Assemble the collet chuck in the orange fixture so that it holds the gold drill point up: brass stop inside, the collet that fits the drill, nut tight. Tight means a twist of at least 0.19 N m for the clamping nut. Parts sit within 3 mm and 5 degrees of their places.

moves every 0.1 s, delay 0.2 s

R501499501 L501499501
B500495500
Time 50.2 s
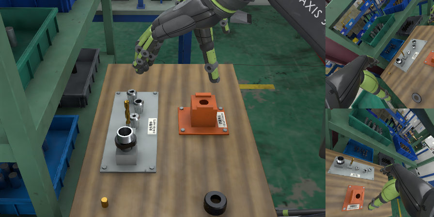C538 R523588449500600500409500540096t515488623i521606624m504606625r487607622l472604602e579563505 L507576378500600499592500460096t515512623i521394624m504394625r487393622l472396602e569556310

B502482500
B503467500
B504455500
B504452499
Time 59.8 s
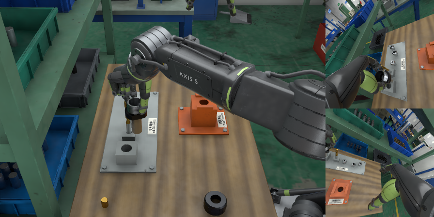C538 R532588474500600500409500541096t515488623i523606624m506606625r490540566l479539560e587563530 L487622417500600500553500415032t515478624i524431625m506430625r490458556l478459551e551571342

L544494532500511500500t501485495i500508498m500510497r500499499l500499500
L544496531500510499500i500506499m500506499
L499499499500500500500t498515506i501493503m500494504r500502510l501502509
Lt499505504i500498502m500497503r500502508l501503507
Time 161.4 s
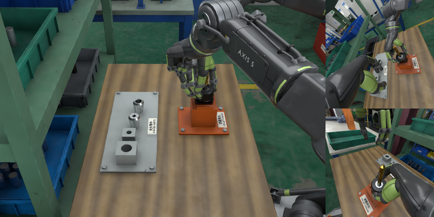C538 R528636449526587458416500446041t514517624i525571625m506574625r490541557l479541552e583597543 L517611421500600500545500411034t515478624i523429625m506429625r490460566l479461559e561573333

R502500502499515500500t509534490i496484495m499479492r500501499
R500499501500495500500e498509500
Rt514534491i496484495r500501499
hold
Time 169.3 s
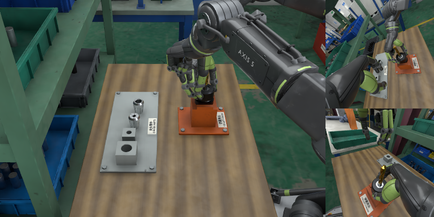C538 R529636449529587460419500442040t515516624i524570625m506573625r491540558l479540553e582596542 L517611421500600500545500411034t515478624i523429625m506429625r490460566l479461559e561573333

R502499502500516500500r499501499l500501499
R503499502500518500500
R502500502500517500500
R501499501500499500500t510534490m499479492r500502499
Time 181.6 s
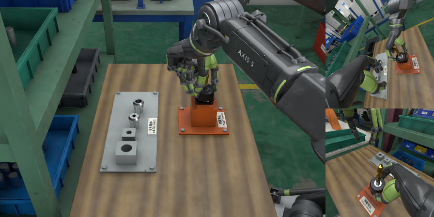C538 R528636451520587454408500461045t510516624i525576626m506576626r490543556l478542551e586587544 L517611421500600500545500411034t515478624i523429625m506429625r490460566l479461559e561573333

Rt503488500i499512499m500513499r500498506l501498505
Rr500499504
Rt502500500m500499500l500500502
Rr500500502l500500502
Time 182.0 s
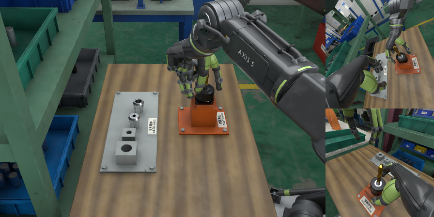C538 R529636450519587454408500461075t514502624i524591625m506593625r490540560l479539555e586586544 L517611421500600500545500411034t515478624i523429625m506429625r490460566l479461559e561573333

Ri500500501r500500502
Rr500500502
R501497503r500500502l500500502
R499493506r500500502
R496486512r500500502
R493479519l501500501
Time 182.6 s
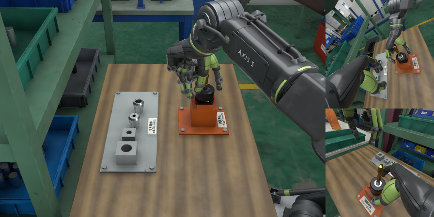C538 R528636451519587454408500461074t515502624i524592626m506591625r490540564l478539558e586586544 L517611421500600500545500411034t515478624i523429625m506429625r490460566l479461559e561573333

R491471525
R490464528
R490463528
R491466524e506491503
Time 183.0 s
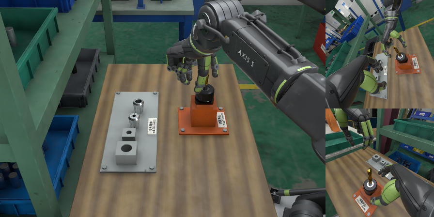C538 R525628458519587454408500462074t515502624i524592626m506591625r490540566l479539559e589586547 L517611421500600500545500411034t515478624i523429625m506429625r490460566l479461559e561573333

R493473518
R496482512
R499490507
hold
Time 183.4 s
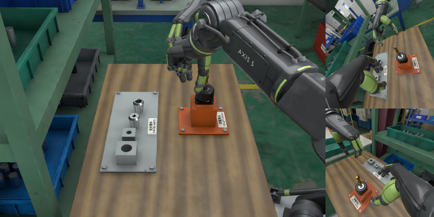C538 R521613469519587454408500461074t515502624i524592626m506591625r490540566l479539560e591583549 L517611421500600500545500411034t515478624i523429625m506429625r490460566l479461559e561573333

hold
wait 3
R501500500
hold
hold
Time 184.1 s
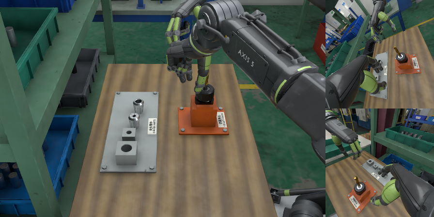C538 R520611470520587454408500461074t515502624i524592626m506591625r490540566l479539560e592583549 L517611421500600500545500411034t515478624i523429625m506429625r490460566l479461559e561573333

R501499501
hold
hold
hold
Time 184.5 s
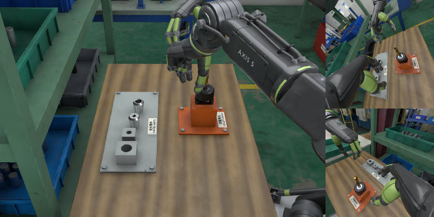C538 R520611470520587454408500461074t515502624i524592626m506591625r490540566l479539560e592583549 L517611421500600500545500411034t515478624i523429625m506429625r490460566l479461559e561573333

hold
hold
hold
hold
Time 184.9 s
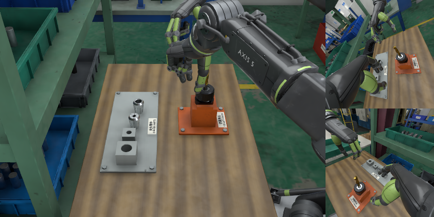C538 R520611470520587454408500461074t515502624i524592626m506591625r490540566l479539560e592583549 L517611421500600500545500411034t515478624i523429625m506429625r490460566l479461559e561573333

done
